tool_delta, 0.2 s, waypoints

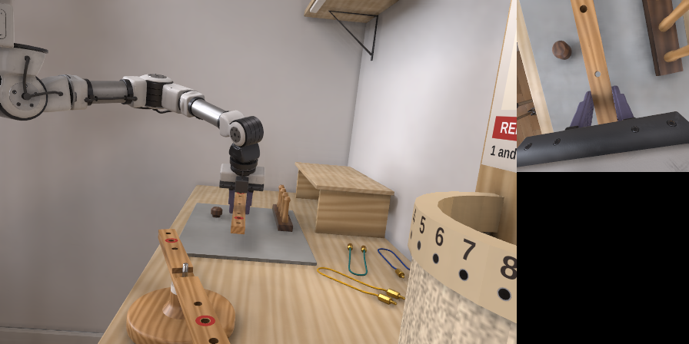R -26 265 997, -1 94 35, 100 0 3, 31. Base. Camera 331, 1 16 99, 100 -9 0

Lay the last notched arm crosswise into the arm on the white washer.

R490495473499500500489 B500500500
